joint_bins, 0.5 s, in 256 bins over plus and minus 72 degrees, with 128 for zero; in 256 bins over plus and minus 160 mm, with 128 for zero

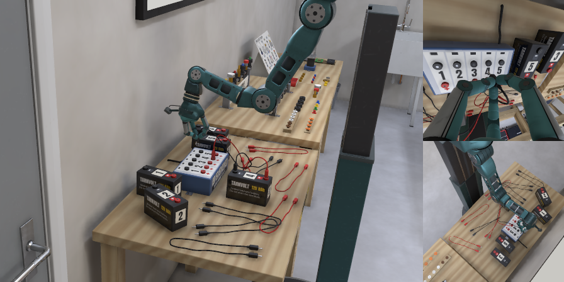R joints 3 17 90 18 -98 117, 471 -31 165, -14 -31 -94, -40 -85 34, 5, tips 0 -5 150, 12 7 151, -12 7 151. Torso joints 843. Base. Camera -56 1632 888, 25 -89 -39, -95 -30 6

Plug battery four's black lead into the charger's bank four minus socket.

115 151 68 99 142 147 0 128 128 128 127 128 128 128 129 128 128 128 128 128
